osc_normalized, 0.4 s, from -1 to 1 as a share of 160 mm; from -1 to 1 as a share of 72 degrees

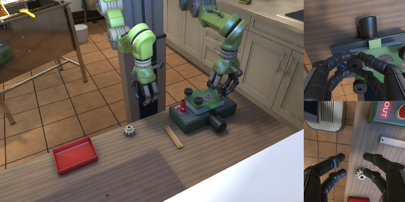R 395 -220 980, 0 0 -100, 98 18 0, 34, tips 18 -25 147, 18 25 146, -18 25 146, -18 -25 147. L 520 59 996, 0 0 -100, -21 -98 0, 9, tips 19 13 145, 18 -12 145, -18 -12 146, -18 11 145. Base. Camera 1087 -517 1548, -71 34 -61, 45 89 -3

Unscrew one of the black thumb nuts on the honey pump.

[0.000, 0.000, 0.000, 0.000, 0.000, 0.000, 0.45, 0.000, 0.000, 0.000, 0.000, 0.000, 0.000, 0.000, 0.000, 0.000, 0.000, 0.000, 0.000, -0.002, 0.000, -0.004, -0.003, -0.003, 0.190, 0.78, 0.003, 0.047, 0.011, -0.003, -0.047, 0.011, 0.000, -0.069, 0.022, -0.003, 0.051, 0.011, 0.000, 0.000, 0.000]
